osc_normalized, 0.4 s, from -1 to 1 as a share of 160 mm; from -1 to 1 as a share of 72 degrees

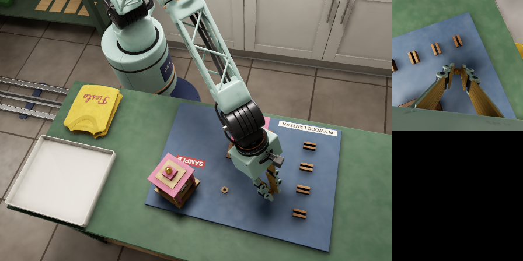R 735 -568 61, 30 -17 -94, -49 -87 0, 22. Camera 733 -916 1103, -25 42 -87, 95 29 -13

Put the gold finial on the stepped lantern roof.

[-0.006, 0.003, 0.100, 0.000, 0.000, 0.000, 0.82]
